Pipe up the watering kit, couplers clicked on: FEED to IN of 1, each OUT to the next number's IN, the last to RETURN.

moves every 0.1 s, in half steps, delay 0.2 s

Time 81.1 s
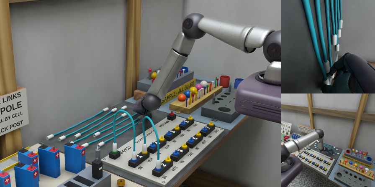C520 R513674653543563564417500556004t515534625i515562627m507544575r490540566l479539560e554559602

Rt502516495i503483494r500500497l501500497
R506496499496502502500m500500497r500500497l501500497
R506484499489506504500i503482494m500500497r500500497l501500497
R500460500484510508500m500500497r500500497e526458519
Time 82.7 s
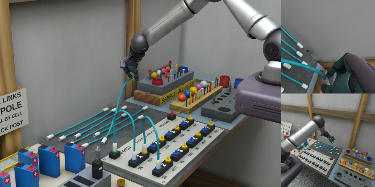C520 R495625650532589533427501568003t515534625i515560626m507544565r490542558l479540553e569524603

R496442415481504518500
R531484396481502518500
R557516390481502518500
R572536394481502518500t501509497i501490497l500501500
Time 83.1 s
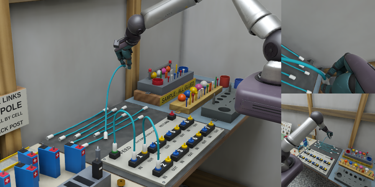C520 R489611639523595522429501570003t515534625i515561626m507544565r490542558l479540553e574516601

R580544397478500519500t502510497i502489497l500501499e548466496
R583548400478500519500t502512496i502488496m500500499r500501499e547474500
R583548402478498519500t501510497i502489497m500501498e545484506
R583550402480498517500t500509497i501491497e542494514
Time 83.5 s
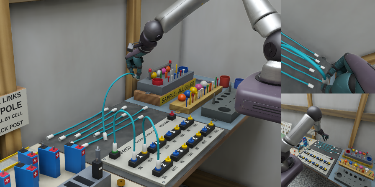C520 R500617620512599511429500570003t515534625i515560626m507544565r490542558l478541552e582508598

R582550401481498518500t500508497i501492497m499500500e542508527
R582552401481496518500m500499501r500499500e546528542
R580552400480496517500t501508498l500500501e548548556
R577552400480494517500m500500501
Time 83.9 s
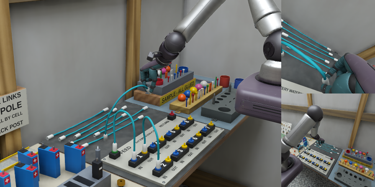C520 R514625603501600500428501569003t515534624i515560626m506545564r490543557l478541552e590506600

R574552398480494517500
R571554396481492518500e541606576
R565554394481492518500e535624576
R556552389480492517500e524640568
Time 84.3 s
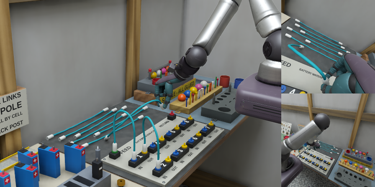C520 R526635585491599488426501567003t515534625i515560626m507545565r490542557l478541553e598516610

R544552385480492517500
R527556380480490517500
R507556380481488516500
R488554389481488516500e457650508
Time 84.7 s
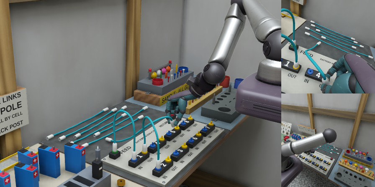C520 R535644566482595476422501563003t515534625i515560626m506545565r490542557l478541553e602538622

R475546404481488516500e461626496
R471538426479488514500e484598495
R475528446480486513500t501509498i501491498r500500501e504566498
R484520468484490511500t501511497i502490497m500500499r500501500l501500499e516546499
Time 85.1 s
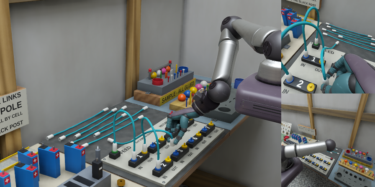C520 R533653547475590464418500557003t515534625i515560626m506545565r490542557l478541553e595564625

Rt501512496i502488496
Rt501510497i502489497m500500498r499501498l500500499
R501500498499498502500t501508498i501491498m500500499r499500499
Rm500500501
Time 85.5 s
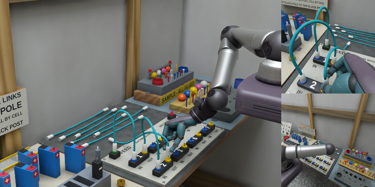C520 R530656541472585455415500553003t515535625i516560626m507545564r490543557l479541552e596574625

Rr500499501l501500501
hold
hold
hold
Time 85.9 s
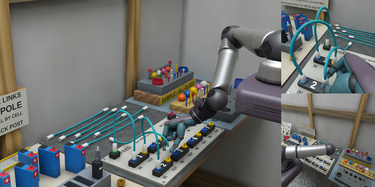C520 R529656541472585455415500552003t515534625i515561626m507545564r490542557l478541552e597574625

hold
hold
hold
hold
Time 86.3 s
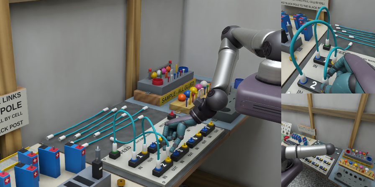C520 R529656541472585455415500552003t515534625i515561626m507545565r490542558l478541552e597574625

hold
hold
hold
hold
